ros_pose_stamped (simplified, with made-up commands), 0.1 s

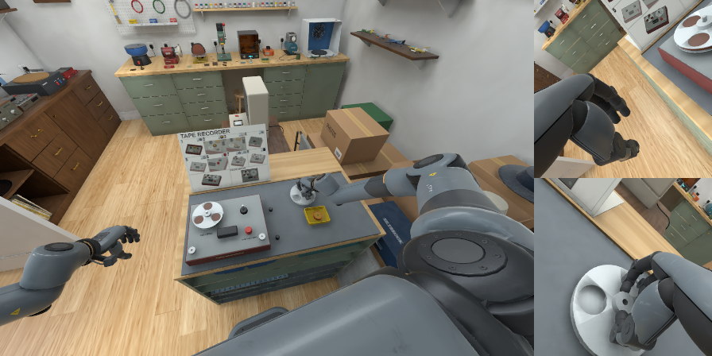R 571 -381 20, 0 0 -100, 100 -4 0, 12, tips 17 26 107, 26 65 108, 6 44 72, -13 40 64. L 485 332 150, 0 1 -100, -98 20 0, 35, tips 17 -21 124, 26 -73 125, 6 -72 124, -15 -72 121. Base. Head -19 49. Camera 124 -26 752, 62 -22 -75, -33 -94 0
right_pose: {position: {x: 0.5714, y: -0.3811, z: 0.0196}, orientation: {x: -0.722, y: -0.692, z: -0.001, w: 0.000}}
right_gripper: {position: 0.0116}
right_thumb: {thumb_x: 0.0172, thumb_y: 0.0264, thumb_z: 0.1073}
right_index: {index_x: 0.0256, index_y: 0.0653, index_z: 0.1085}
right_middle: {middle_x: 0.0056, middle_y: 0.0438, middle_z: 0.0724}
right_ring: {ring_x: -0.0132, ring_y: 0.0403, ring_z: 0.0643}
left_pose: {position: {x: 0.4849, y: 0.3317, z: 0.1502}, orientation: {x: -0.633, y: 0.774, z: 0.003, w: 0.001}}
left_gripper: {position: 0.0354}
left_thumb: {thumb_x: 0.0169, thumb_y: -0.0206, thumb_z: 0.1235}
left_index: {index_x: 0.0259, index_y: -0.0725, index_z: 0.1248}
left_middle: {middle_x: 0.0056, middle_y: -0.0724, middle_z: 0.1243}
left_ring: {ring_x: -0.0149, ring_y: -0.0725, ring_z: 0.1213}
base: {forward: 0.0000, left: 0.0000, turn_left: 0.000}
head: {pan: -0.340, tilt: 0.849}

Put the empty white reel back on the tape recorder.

right_pose: {position: {x: 0.5714, y: -0.3796, z: 0.0305}, orientation: {x: -0.722, y: -0.692, z: 0.000, w: 0.000}}
right_gripper: {position: 0.0000}
right_thumb: {thumb_x: 0.0182, thumb_y: 0.0349, thumb_z: 0.1048}
right_index: {index_x: 0.0251, index_y: 0.0563, index_z: 0.1050}
right_middle: {middle_x: 0.0056, middle_y: 0.0438, middle_z: 0.0694}
right_ring: {ring_x: -0.0132, ring_y: 0.0403, ring_z: 0.0613}
left_pose: {position: {x: 0.4848, y: 0.3318, z: 0.1503}, orientation: {x: -0.633, y: 0.774, z: 0.003, w: 0.001}}
left_thumb: {thumb_x: 0.0171, thumb_y: -0.0209, thumb_z: 0.1235}
left_index: {index_x: 0.0258, index_y: -0.0728, index_z: 0.1248}
left_middle: {middle_x: 0.0056, middle_y: -0.0723, middle_z: 0.1245}
left_ring: {ring_x: -0.0148, ring_y: -0.0724, ring_z: 0.1212}
